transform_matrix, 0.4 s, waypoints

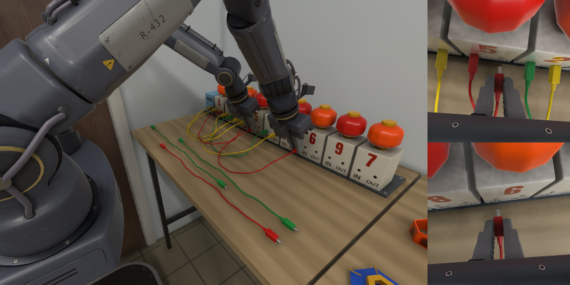R 657 -173 55, 42 -7 -91, -5 -100 6, 11. L 660 23 57, 43 -3 -90, 4 -100 5, 11. Base. Camera 143 -515 379, 49 74 -46, 82 -57 -5
right matrix: 0.907 -0.048 0.419 0.657 -0.019 -0.997 -0.074 -0.173 0.421 0.059 -0.905 0.055; gripper: 0.011
left matrix: 0.903 0.044 0.428 0.660 0.060 -0.998 -0.026 0.023 0.426 0.049 -0.903 0.057; gripper: 0.011
base: 0.000 0.000 0.000

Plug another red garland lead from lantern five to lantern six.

right matrix: 0.906 -0.009 0.422 0.659 0.017 -0.998 -0.058 -0.173 0.422 0.059 -0.905 0.051; gripper: 0.000
left matrix: 0.904 -0.004 0.427 0.661 0.020 -0.998 -0.052 0.023 0.427 0.055 -0.903 0.053; gripper: 0.000
